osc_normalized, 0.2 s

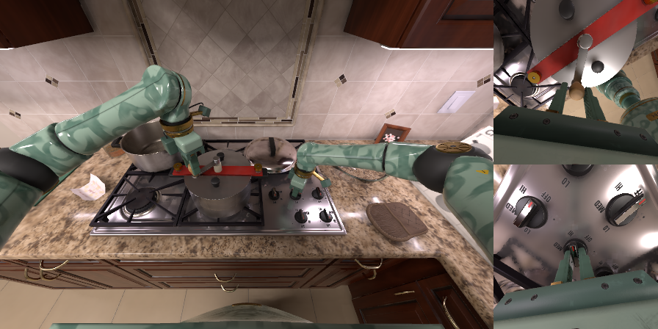R 513 -201 35, 0 1 -100, -86 51 0, 13. L 438 156 262, -1 -1 -100, -73 -68 1, 31. Base. Head 0 45. Camera 111 1 596, 71 0 -71, 0 -100 0

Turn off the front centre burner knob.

[0.000, 0.000, 0.000, 0.000, 0.000, 0.000, 1.00, 0.046, 0.040, 0.003, -0.002, -0.008, -0.193, 0.44, 0.000, 0.000, 0.000, 0.000, 0.000]
